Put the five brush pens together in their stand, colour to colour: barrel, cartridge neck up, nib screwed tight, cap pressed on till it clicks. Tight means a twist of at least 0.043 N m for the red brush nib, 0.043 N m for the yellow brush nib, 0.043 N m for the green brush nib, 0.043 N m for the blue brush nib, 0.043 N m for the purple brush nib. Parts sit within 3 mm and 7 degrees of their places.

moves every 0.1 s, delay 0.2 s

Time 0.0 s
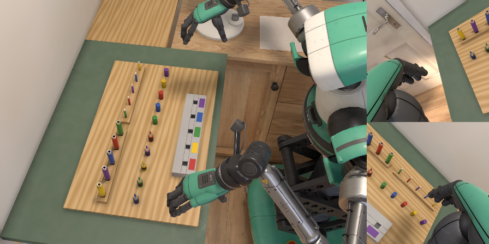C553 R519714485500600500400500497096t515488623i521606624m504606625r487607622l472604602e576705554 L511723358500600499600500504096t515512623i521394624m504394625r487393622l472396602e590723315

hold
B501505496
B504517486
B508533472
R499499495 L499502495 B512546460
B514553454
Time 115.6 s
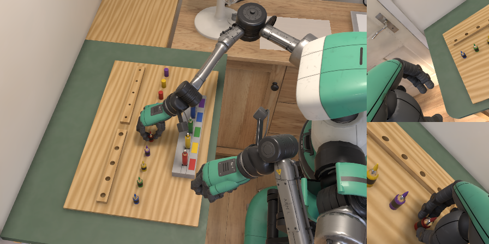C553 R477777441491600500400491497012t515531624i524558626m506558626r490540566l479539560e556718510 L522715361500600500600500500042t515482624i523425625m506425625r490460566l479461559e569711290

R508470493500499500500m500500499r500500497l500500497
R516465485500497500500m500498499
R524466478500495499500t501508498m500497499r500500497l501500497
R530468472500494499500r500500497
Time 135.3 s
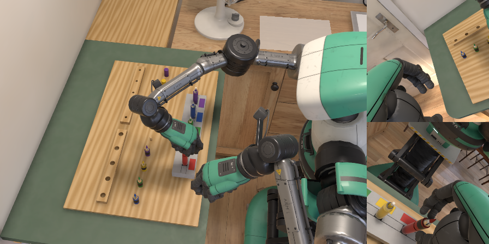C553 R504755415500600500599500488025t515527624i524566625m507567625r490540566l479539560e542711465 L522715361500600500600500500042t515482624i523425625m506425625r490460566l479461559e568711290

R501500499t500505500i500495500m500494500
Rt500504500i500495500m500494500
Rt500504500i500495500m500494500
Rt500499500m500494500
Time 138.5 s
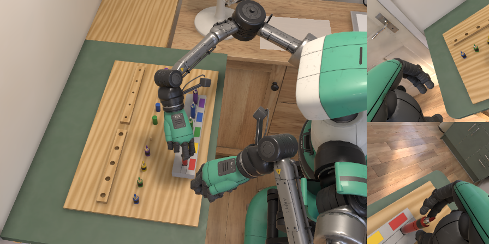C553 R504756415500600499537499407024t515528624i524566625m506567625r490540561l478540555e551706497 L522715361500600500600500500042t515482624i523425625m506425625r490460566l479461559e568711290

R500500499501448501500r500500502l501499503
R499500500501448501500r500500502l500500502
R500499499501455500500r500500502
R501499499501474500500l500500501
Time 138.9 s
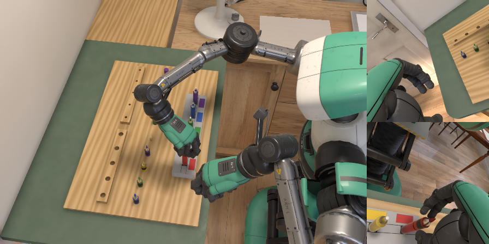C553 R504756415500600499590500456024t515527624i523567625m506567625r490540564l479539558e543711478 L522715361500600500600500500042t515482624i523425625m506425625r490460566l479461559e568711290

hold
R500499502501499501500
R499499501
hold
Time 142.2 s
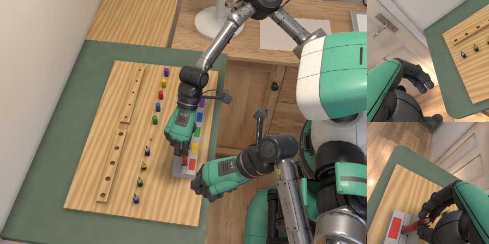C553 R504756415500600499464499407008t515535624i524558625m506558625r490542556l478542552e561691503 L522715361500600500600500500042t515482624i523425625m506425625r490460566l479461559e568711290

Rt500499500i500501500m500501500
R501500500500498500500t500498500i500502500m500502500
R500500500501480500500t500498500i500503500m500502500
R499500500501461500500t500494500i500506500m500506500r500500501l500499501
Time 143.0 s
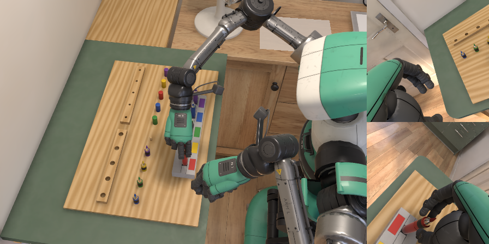C553 R504756415500600500504500400021t515529624i524565625m506565625r490541558l478541553e555702501 L522715361500600500600500500042t515482624i523425625m506425625r490460566l479461559e568711290

R500499499500447501500l501499504
R500499499501448501500r500500502l500501503
R500500500501448501500l500500502
R501500499501451501500r500500501
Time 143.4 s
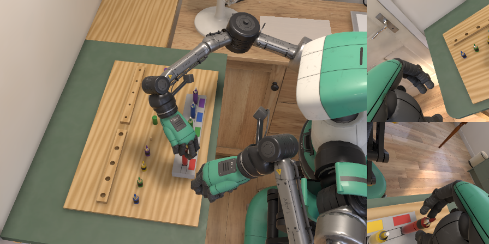C553 R504756415500600499571499430025t515527624i524567625m506567625r490540565l479539558e545710485 L522715361500600500600500500042t515482624i523425625m506425625r490460566l479461559e568711290

R501499499501468500500
R500499500502487500500
hold
R500500501501500501500
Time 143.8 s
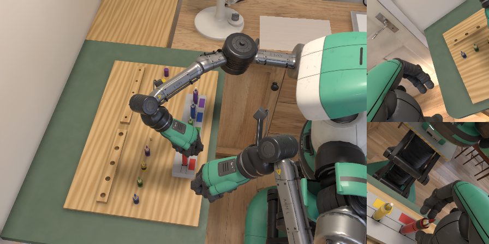C553 R504756414501600498599499485025t515527624i524567625m506567625r490540566l479539560e542712467 L522715361500600500600500500042t515482624i523425625m506425625r490460566l479461559e568711290

hold
hold
R499499499500498500500t500503500i500499500m500497500
R499499499500496500500t500505500i500496500m500495500
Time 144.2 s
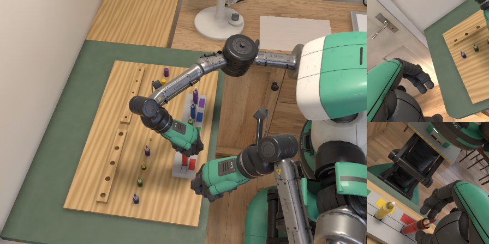C553 R504756415500600500599500488025t515527624i524567625m506567625r490540566l479539560e542712466 L522715361500600500600500500042t515482624i523425625m506425625r490460566l479461559e568711290

Rt500505500m500495500
Rt500504500i500496500m500495500
Rt500504500i500496500m500495500
Rt500504500i500496500m500495500
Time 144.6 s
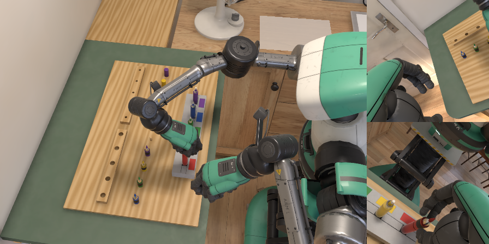C553 R504756414500600500600500491017t515531624i524564625m506563625r490540566l479539560e542712464 L522715361500600500600500500042t515482624i523425625m506425625r490460566l479461559e568711290

Rt500504500i500496500m500495500
R500500500500503500500t500499499i500496500m500500499
R500500501500520500500t500504499i499499500m500498499
R500500501500540500500t501509497i499498499m500496498r500500498l500501498e503495540
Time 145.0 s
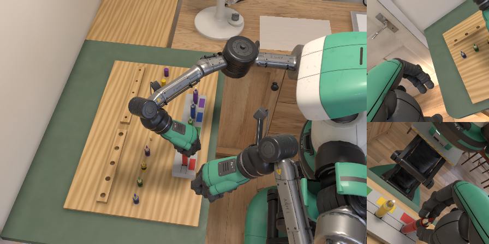C553 R504756415500600500600500491011t515533625i524560625m506558626r490540566l479539560e542712464 L522715361500600500600500500042t515482624i523425625m506425625r490460566l479461559e568711290

R500499502500551500500t502514496i499497498m500494498r500500497l501500497
R500499502499553499500l501501497
R501500501499553499500i499495498r500500497l501501497
R501500500499553500500t501510497m499494497r500500497
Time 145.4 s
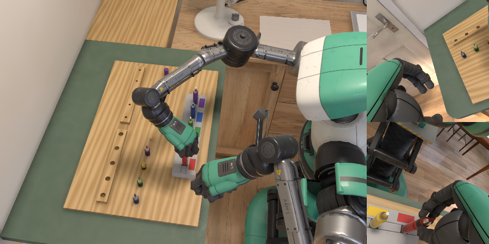C553 R504756415499600501586501448009t515535624i524559625m506558625r490540564l479539558e543710477 L522715361500600500600500500042t515482624i523425625m506425625r490460566l479461559e568711290

R501500500499553500500l500500498
R501499500499553500500r500500497l500500498
R501500500499553499500e529466526
R501500500499549500500m500495498r500501497l500501498
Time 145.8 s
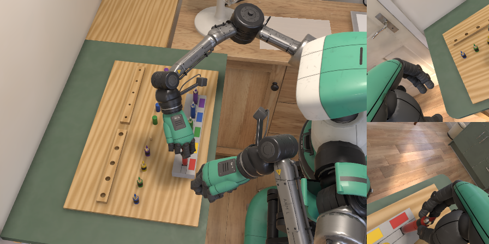C553 R504756415500600501529501404008t515535624i524559625m506557625r490540561l479540555e551706497 L522715361500600500600500500042t515482624i523425625m506425625r490460566l479461559e568711290

R501499500499532500500
R501500500499513500500
R499500500r499501498l500501498
hold
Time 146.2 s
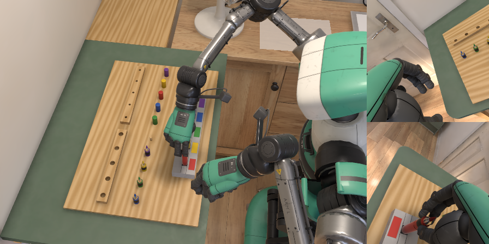C553 R504756415500600500466500406008t515535624i524559625m506557625r490541558l479541553e561692503 L522715361500600500600500500042t515482624i523425625m506425625r490460566l479461559e568711290

hold
Rt501507498i499497499m500496499r500502499
R501500500500501500500t500504499i500498499m500498499r500501500
R501500500500503500500t500501500i500499500m500499500r500500501
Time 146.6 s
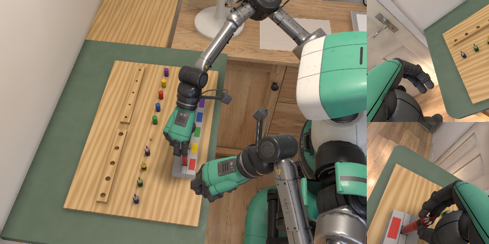C553 R504756415500600499464499407008t515535624i524559625m506557625r490541556l478542551e561692503 L522715361500600500600500500042t515482624i523425625m506425625r490460566l479461559e568711290

R500500500500504500500t500499500i500501500m500501500r500499501
Rt500499500i500502500m500502500r500499500
R500500500501491500500t500498500i500503500m500502500
R500500500501471500500t500498500i500503500m500503500
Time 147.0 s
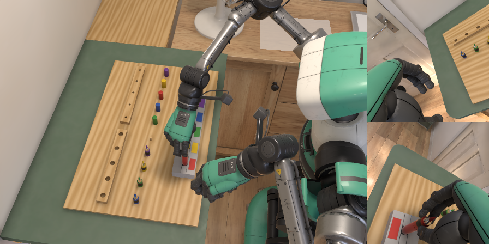C553 R504756415500600499461499408010t515534624i524560625m506558625r490542557l478542551e562691503 L522715361500600500600500500042t515482624i523425625m506425625r490460566l479461559e568711290

R499499500500455500500t500494500i500506500m500507500r500499502l500500502
R499499500499449500500i500504500r500499506l500499503
R500499500499448501500r500499505l501498506
R500499500500447501500l500499503
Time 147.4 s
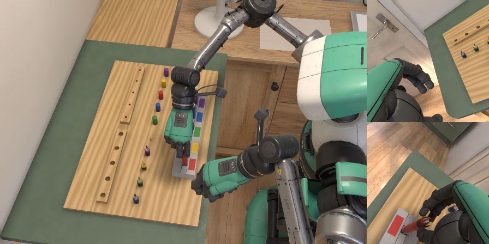C553 R504756415500600501494501400017t514531624i524564625m506562625r490541557l478542551e556700502 L522715361500600500600500500042t515482624i523425625m506425625r490460566l479461559e569711290

R500499499500447501500r500500502
R500499499500447500500r500500502l500500502
R500500499501447500500
R501500499501448501500r500500502
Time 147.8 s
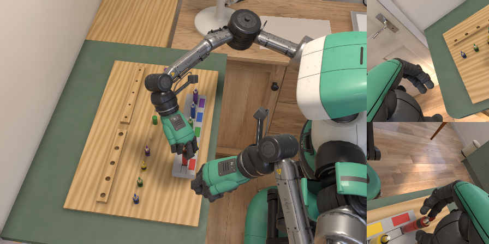C553 R504756415499600499563500422024t514527624i524567625m506566625r490540562l478540556e546710488 L522715361500600500600500500042t515482624i523425625m506425625r490460566l479461559e568711290

R501499499501457501500r500500502l500500502
R500499500501476501500r500500502
Rr500500502
R500500501l501499501
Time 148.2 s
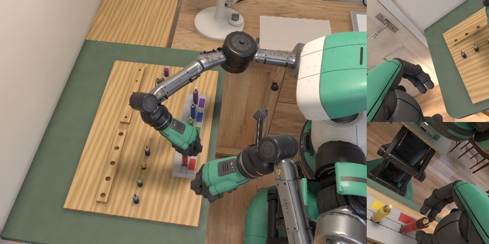C553 R504756414501600498598499481024t514527624i524567625m506566625r490540564l478540558e542712467 L522715361500600500600500500042t515482624i523425625m506425625r490460566l479461559e568711290

hold
hold
R500500500500498500500t501505500i500497500m500495500
R500500501500497500500
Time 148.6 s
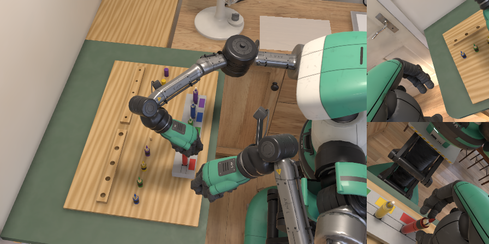C553 R504756415500600499599500488024t514527624i524567625m506566625r490540566l479539560e542712465 L522715361500600500600500500042t515482624i523425625m506425625r490460566l479461559e568711290

R500500501500497500500i500496500m500495500
Rt500504500i500496500m500495500
Rt500503500m500495500
Rt500504500i500496500m500495500
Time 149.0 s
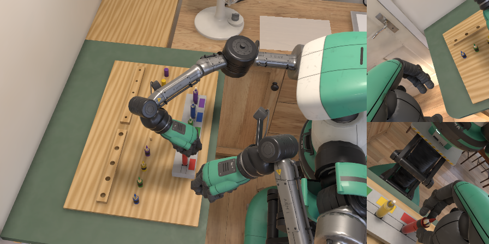C553 R504756415500600499600500491016t515532624i524564625m506562625r490540566l479539560e542712465 L522715361500600500600500500042t515482624i523425625m506425625r490460566l479461559e568711290

Rt500499500i500496500m500500499
R500500500500504500500i500496500
R500500500500521500500i500496500
R500500500500539500500t500504499i499500500m500498500e504494539
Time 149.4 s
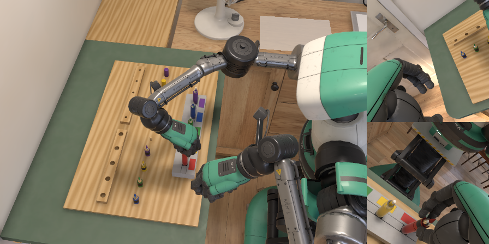C553 R504756415500600499600500491012t515533625i524559625m506559626r490540566l479539560e542712465 L522715361500600500600500500042t515482624i523425625m506425625r490460566l479461559e568711290

R500500501500550499500t500508498i499499499m500496499r500500499l500500499
R501500502500553499500t501512497i499498499m500494498r500500497l500500497
R501499501499553499500t501512497i499495498m500494497l501500497
R501499500499553500500t501510497m500494497r500500497
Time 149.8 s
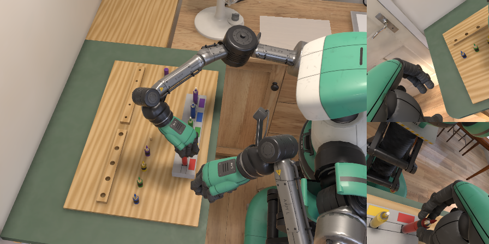C553 R504756415499600500586501449010t515533624i524558625m506559626r490540566l479539560e543710477 L522715361500600500600500500042t515482624i523425625m506425625r490460566l479461559e568711290

R500499500499553500500r500500497l501501497
R501500500499553500500
R501500500499553500500r500500497
R501500500499550500500r500500497l500500498
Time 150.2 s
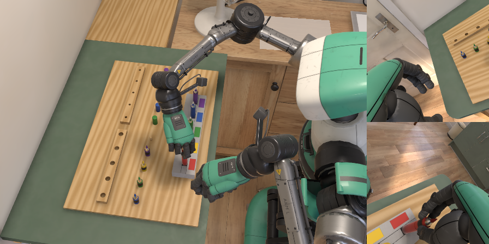C553 R504756415500600501529501404008t515535624i524557625m506559625r490540562l479539556e551706497 L522715361500600500600500500042t515482624i523425625m506425625r490460566l479461559e568711290

R501499500499532500500
R501499500499513500500
R499500500r500501498l500501498
hold
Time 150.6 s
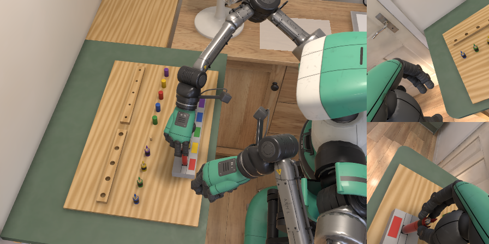C553 R504756415500600500466500406008t515535624i523557625m506559625r490540559l479540553e561693504 L522715361500600500600500500042t515482624i523425625m506425625r490460566l479461559e568711290

hold
Ri499496499m500494498r499501499l500501499
hold
R501500499
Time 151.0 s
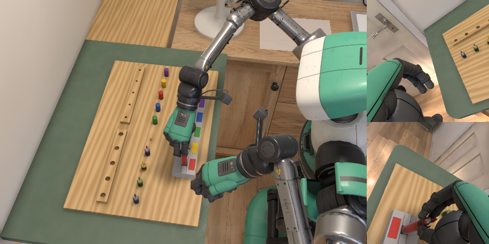C553 R504757415500600499464499407008t515535624i523557625m506559625r491541557l479541552e561693504 L522715361500600500600500500042t515482624i523425625m506425625r490460566l479461559e568711290

Rm499493497r500502499
R501500500
hold
hold
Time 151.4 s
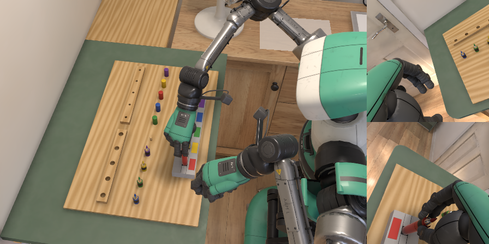C553 R504757415500600499464499407008t515535624i523557625m506559625r490541556l478542551e561693504 L522715361500600500600500500042t515482624i523425625m506425625r490460566l479461559e568711290

R500500500500502500500t501505499i500498499m500497499
R500500500500504500500t499500500i501500500m501500500
Rt500499500i500501500m500501500
R500500500500498500500t500499500i500502500m500502500
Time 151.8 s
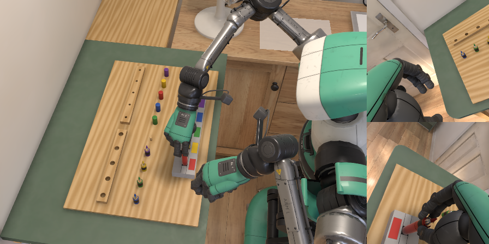C553 R504757415500600499463499407008t515535624i523557625m506558625r490543556l478542551e561692504 L522715361500600500600500500042t515482624i523425625m506425625r490460566l479461559e568711290

R500500500501480500500t500498500i499503500m500502500
R499499501501461500500t500497500i500503500m500503500
R499500501500450500500t500494500i500507500m500506500r500498504l500499503
R499499500499447500500r500499504
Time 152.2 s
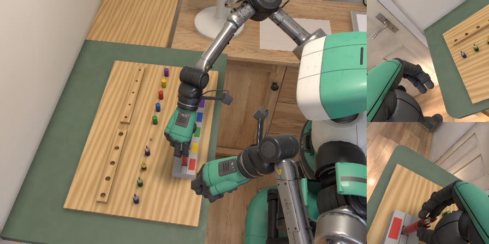C553 R504756415500600500470500405012t515533624i524559625m506561625r490543556l478542551e560694504 L522715361500600500600500500042t515482624i523425625m506425625r490460566l479461559e568711290

R500499499499447500500r500497504l501498506
R501499499500447501500r500499505
R501499499500447501500l500500503
R500499499501447501500i500501500r500500504l500500502
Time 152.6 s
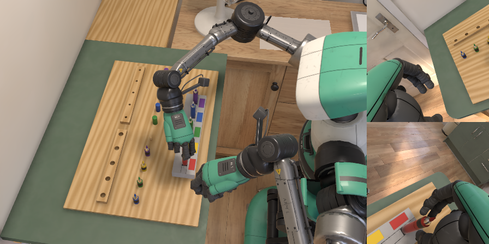C553 R504756415500600499541499409024t515527624i524566625m506566625r490541560l478540554e549708495 L522715361500600500600500500042t515482624i523425625m506425625r490460566l479461559e568711290

R500500499501448501500l500500502
R500500499501451501500r500500502l501499502
R500499499501468500500
R500499500
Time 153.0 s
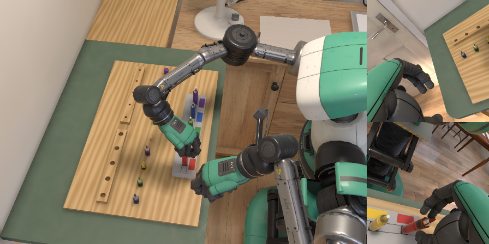C553 R504756415500600499592500460025t515527624i524567625m506567625r490540565l478540558e542712474 L522715361500600500600500500042t515482624i523425625m506425625r490460566l479461559e568711290

R500500501501498501500
hold
hold
hold
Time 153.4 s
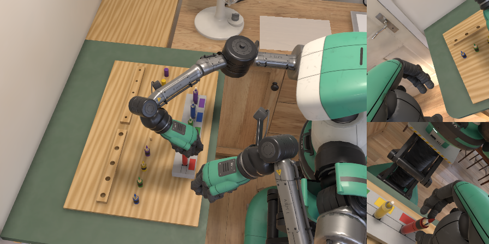C553 R504756414500600499599499487025t515527624i524567625m506567625r490540566l479539559e542712466 L522715361500600500600500500042t515482624i523425625m506425625r490460566l479461559e568711290

hold
hold
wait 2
R500499501500498500500t500505500i500496500m500495500
R500499501500496500500
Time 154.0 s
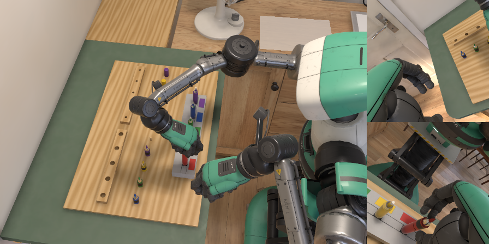C553 R504756415500600499599500487025t515527624i524567625m506567625r490540566l479539559e542712466 L522715361500600500600500500042t515482624i523425625m506425625r490460566l479461559e568711290

Rt500505500m500495500
Rt500504500i500496500m500495500
Rt500504500i500496500m500495500
Rt500504500i500496500m500495500
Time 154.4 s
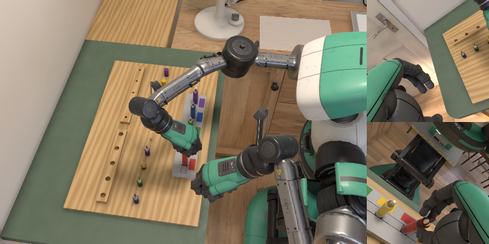C553 R504756415500600499600500491016t515532624i524563625m506561625r490540566l479539559e542712465 L522715361500600500600500500042t515482624i523425625m506425625r490460566l479461559e568711290

Rt500499500i500496500m500500499
R500500500500503500500i500496500
R500500501500520500500i500495500e500497518
R500500501500539500500t501505499i499500500m500498500
